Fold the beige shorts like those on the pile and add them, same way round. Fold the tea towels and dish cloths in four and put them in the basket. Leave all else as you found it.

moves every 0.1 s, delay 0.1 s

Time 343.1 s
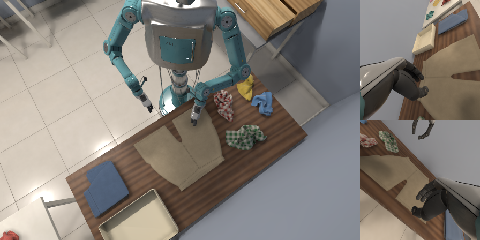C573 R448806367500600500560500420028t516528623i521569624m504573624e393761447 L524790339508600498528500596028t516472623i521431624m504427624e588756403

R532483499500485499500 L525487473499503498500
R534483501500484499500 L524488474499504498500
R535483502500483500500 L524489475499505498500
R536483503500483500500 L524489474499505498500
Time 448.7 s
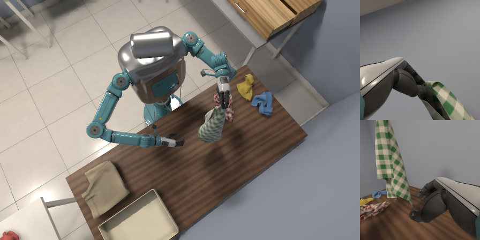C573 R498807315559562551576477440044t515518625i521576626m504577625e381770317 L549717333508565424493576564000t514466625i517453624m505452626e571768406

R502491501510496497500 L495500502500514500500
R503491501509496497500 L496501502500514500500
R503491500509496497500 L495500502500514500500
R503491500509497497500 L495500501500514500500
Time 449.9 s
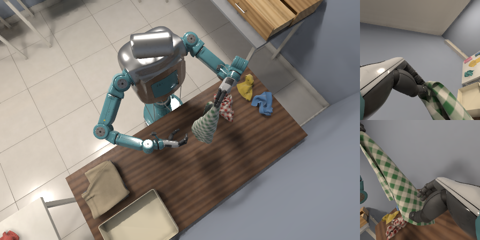C573 R503795318559528576580491441045t515517625i521577625m504576625e386782319 L541717335463564433531577556000t513466625i517453624m505452626e571771407

R507494504510499498500 L496500502500513500500
R507494505509499497500e507513503 L496500502500514500500
R507494505509500497500e507513503 L496500501500514500500
R507496504508500498500e506511503 L497500501500511500500
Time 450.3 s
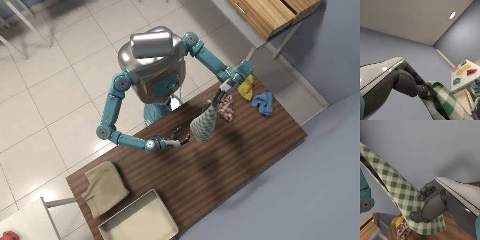C573 R505792321558515580581497441045t515517625i521577625m504576625e389785319 L539717336450564442541577549000t513466625i517453624m505452626e570769404

R505496503505500499500e505507502 L497499501500508500500
R503499502503500499500
hold
R500500500
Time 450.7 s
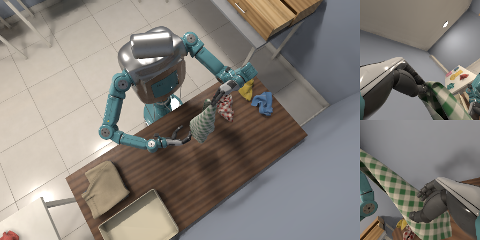C573 R507791322559508581581500441045t515517625i521577625m504576625e391789320 L538716337445564447546577545000t513466625i517453624m505452626e568768402

hold
hold
hold
hold
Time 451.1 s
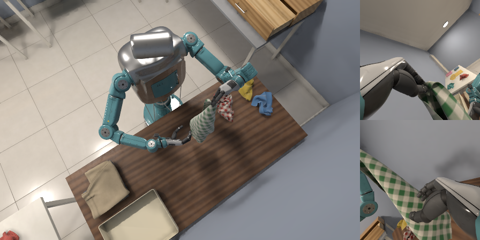C573 R507791322559508581581499441045t515517625i521577625m504576625e391789320 L538717337445564447546577545000t513466625i517453624m505452626e568768402

hold
hold
hold
hold
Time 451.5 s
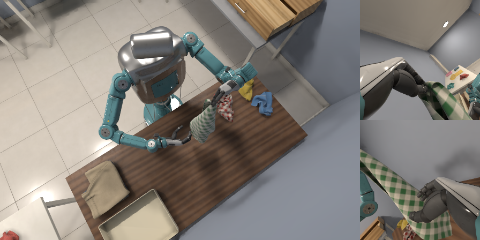C573 R507791322559508581581499441045t515517625i521577625m504576625e391789320 L538717337445564447546577545000t513466625i517453624m505452626e568768402

hold
hold
hold
hold
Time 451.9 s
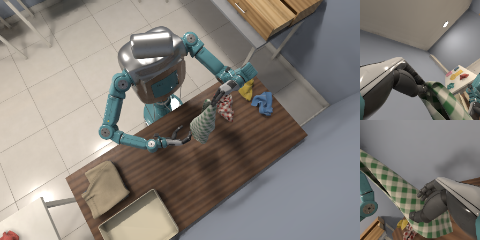C573 R507791322559508581581499441045t515517625i521577625m504576625e391789320 L538717337445564447546577545000t513466625i517453624m505452626e568768402

hold
hold
hold
hold
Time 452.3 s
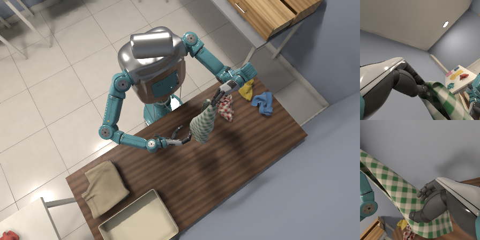C573 R507791322559508581581499441045t515517625i521577625m504576625e391789320 L538717337445564447546577545000t513466625i517453624m505452626e568768402

hold
hold
hold
hold
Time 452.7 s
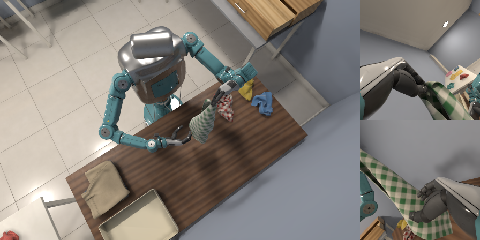C573 R507791322559508581581499441045t515517625i521577625m504576625e391789320 L538717337445564447546577545000t513466625i517453624m505452626e568768402

hold
hold
hold
hold
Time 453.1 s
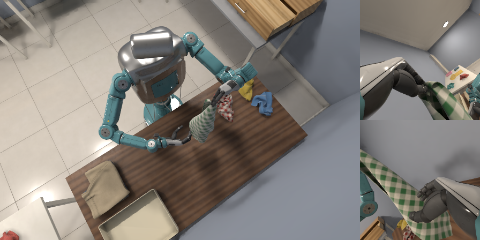C573 R507791322559508581581499441045t515517625i521577625m504576625e391789320 L538717337445564447546577545000t513466625i517453624m505452626e568768402

hold
hold
hold
hold
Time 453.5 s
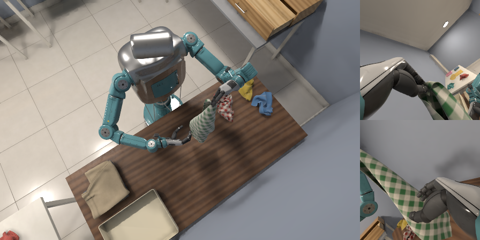C573 R507791322559508581581499441045t515517625i521577625m504576625e391789320 L538717337445564447546577545000t513466625i517453624m505452626e568768402

hold
hold
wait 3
R499500501 L501500501500497500500
R498500502500501500500 L501500501500494500500
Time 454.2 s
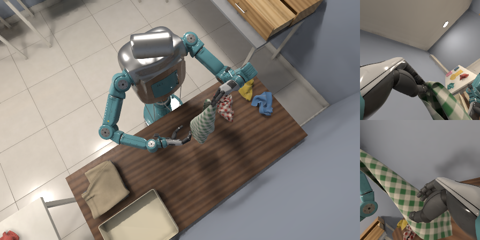C573 R507791322559508581581499441045t515517625i521577625m504576625e391789320 L538717337445564446546577545000t513466625i517453624m505452626e568768402

R498500503500502500500 L501501502500491500500
R497499504500503500500 L502501501500488500500
R497499504500503500500 L502500501500487500500
R497500504500503500500 L502499502500487500500
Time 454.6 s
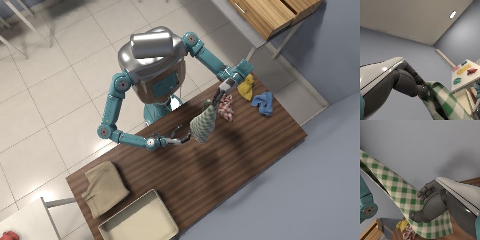C573 R506791323561508579579499439045t515517625i521577625m504576625e389789321 L539717337452564440540577551000t513466625i517453624m505452626e570770404

R497500504500503501500 L502500502500487500500
R497500504500503501500 L502501501500487500500
R497499505500502500500 L502500501500487500500
R497500504500502500500 L502500501500487500500
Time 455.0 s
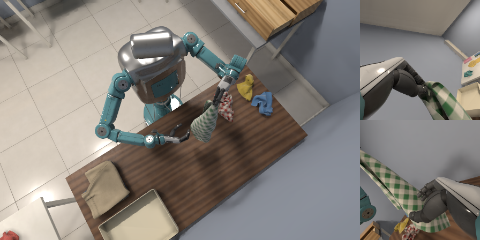C573 R505791324565509576576500435045t515517625i521577625m504576625e386787321 L540717337466564431528577558000t513466625i517453624m505452626e572771408

R498499504500503500500 L501500501500487499500
R498499504500503500500 L501500501500487500500
R497500504500503500500 L502499501500487500500
R497500504500503500500 L502500501500487500500
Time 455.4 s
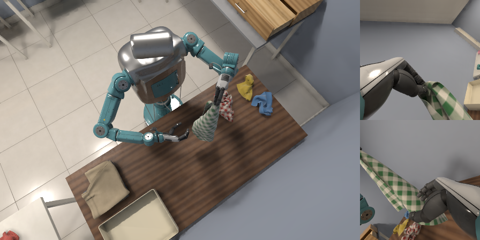C573 R504790326567509574574500433045t515517625i521577625m504576625e384786322 L541717337478564427518577562000t513466625i517453624m505452626e573771410

R497500504500503500500 L501500501500487500500
R497499504500503500500 L501501501500487500500
R498500503 L501500501500489499500
R499500502500501500500 L501500501500492499500
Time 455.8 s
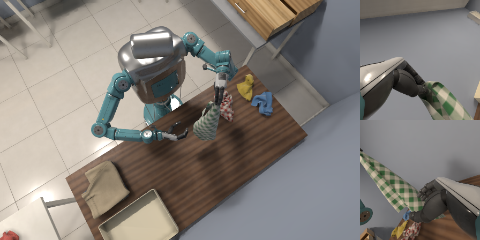C573 R503790328571509570570500429045t515517625i521577625m504576625e381785322 L543717338494564424504577564000t514466625i517453624m505452626e574769410

R499500501 L501499500500496500500
hold
hold
hold
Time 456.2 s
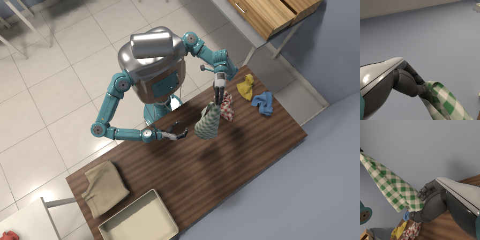C573 R503790328571509570570500429045t515517625i521577625m504576625e381785322 L543717338499564423501577564000t514466625i517453624m505452626e574768409

hold
hold
hold
hold
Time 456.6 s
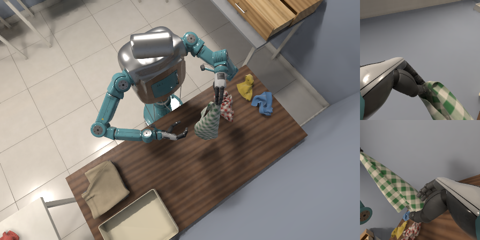C573 R503790328571509570570500429045t515517625i521577625m504576625e381785322 L543717338498564423501577564000t514466625i517453624m505452626e574768409

hold
hold
hold
hold
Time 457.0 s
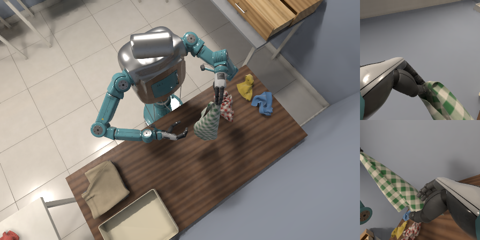C573 R503790328571509570570500429045t515517625i521577625m504576625e381785322 L543717338498564423501577564000t514466625i517453624m505452626e574768409

hold
hold
hold
hold
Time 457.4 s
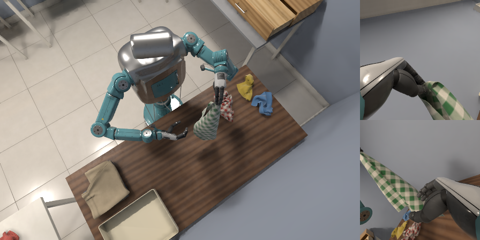C573 R503790328571509570570500429045t515517625i521577625m504576625e381785322 L543717338498564423501577564000t514466625i517453624m505452626e574768409

hold
hold
hold
hold
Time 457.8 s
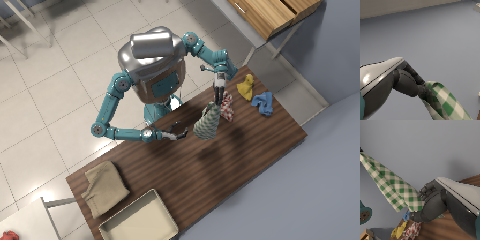C573 R503790328571509570570500429045t515517625i521577625m504576625e381785322 L543717338498564423501577564000t514466625i517453624m505452626e574768409

hold
hold
R503500501
R506501503
R510501505
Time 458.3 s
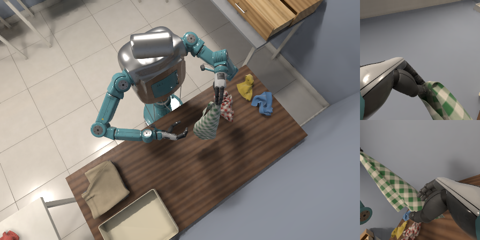C573 R503790328571509570570500429045t515517625i521577625m504576625e381785322 L543717338498564423501577564000t514466625i517453624m505452626e574768409

R512501506
R512501505500499499500
R512501505
R512501506
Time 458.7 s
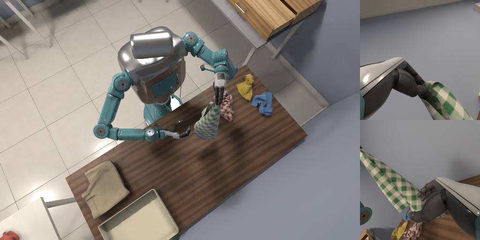C573 R508791330571509570571500429045t515517625i521577625m504576625e385785320 L543717338498564423501577564000t514466625i517453624m505452626e574768409

R512501506500499500500
R512501506
R512501506
R512500505501500499500
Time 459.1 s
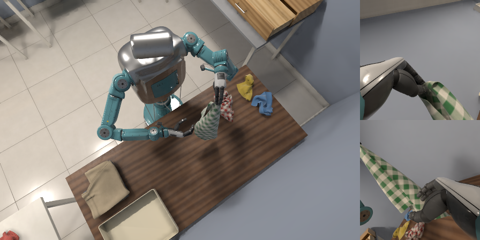C573 R513791333570508571572500430045t515517625i521577625m504576625e390785318 L543717338498564423501577564000t514466625i517453624m505452626e574768409

R512500505
R512500506
R512500506
R512500506
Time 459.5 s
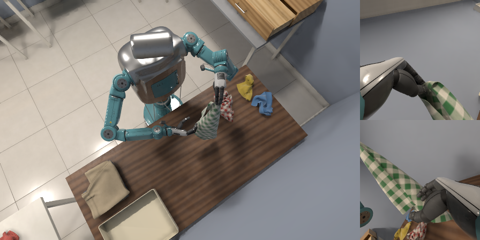C573 R517791335570507571572500430045t515517625i521577625m504576625e396785317 L543717338498564423501577564000t514466625i517453624m505452626e574768409

R511500506
R511500506
R511500506
R510500505
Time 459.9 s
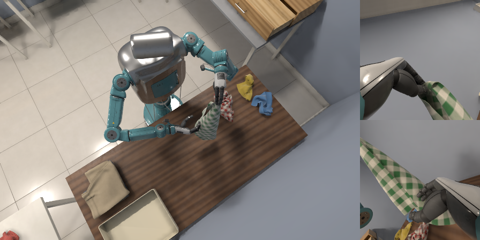C573 R523791338570507571572500430045t515517625i521577625m504576625e401784315 L543717338498564423501577564000t514466625i517453624m505452626e574768409

R507500504
hold
R501500500
hold
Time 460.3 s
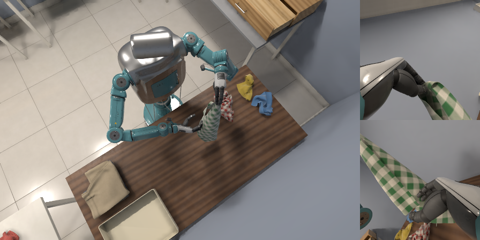C573 R526791340570507571572500430045t515517625i521577625m504576625e404783313 L543717338498564423501577564000t514466625i517453624m505452626e574768409

hold
hold
hold
hold
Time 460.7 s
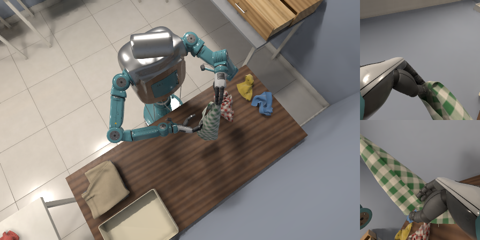C573 R526791339570507571572500430045t515517625i521577625m504576625e404783313 L543717338498564423501577564000t514466625i517453624m505452626e574768409

hold
hold
hold
hold
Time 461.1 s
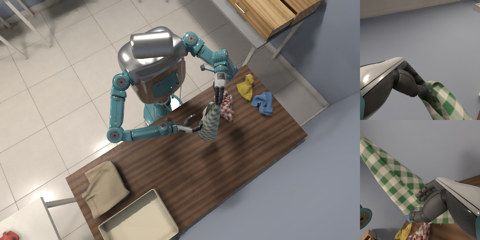C573 R526791339570507571572500430045t515517625i521577625m504576625e404783313 L543717338498564423501577564000t514466625i517453624m505452626e574768409

hold
hold
hold
hold
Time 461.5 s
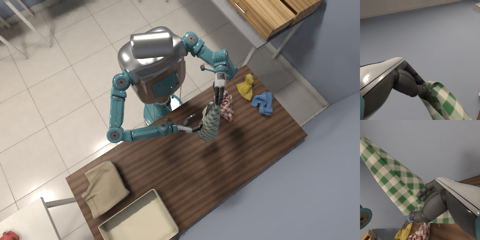C573 R526791339570507571572500430045t515517625i521577625m504576625e404783313 L543717338498564423501577564000t514466625i517453624m505452626e574768409

hold
hold
hold
hold
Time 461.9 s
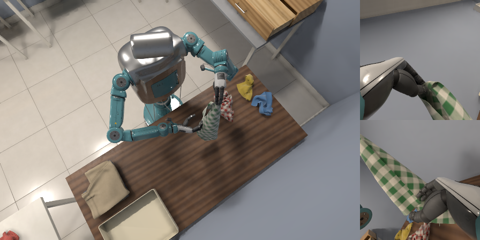C573 R526791339570507571572500430045t515517625i521577625m504576625e404783314 L543717338498564423501577564000t514466625i517453624m505452626e574768409

hold
hold
hold
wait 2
R502499499
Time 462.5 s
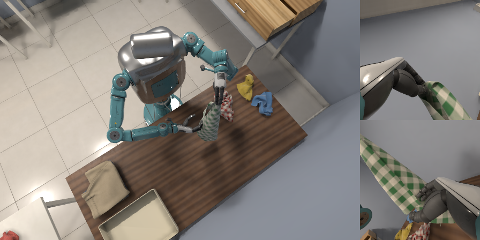C573 R526791339570507571572500430045t515517625i521577625m504576625e404783314 L543717338498564423501577564000t514466625i517453624m505452626e574768409

R504499497
R506499496
R507500497
R506500499
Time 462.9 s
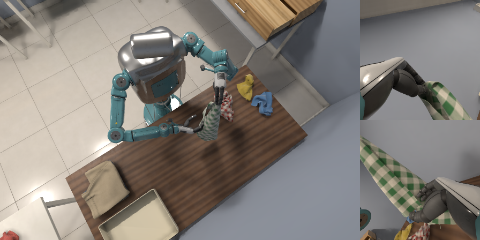C573 R528791338570507571572500430045t515517625i521577625m504576625e406783313 L543717338498564423501577564000t514466625i517453624m505452626e574768409

R505500501
R504500503
R504500504
R504500506
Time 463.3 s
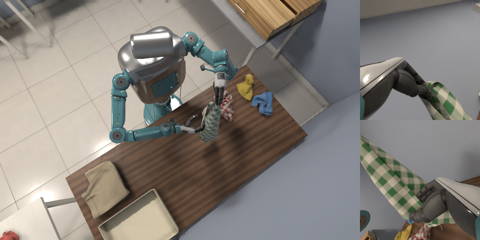C573 R530791339570507571572500430045t515517625i521577625m504576625e408783313 L543717338498564423501577564000t514466625i517453624m505452626e574768409

R504500507
R504500508
R503500509
R502500509
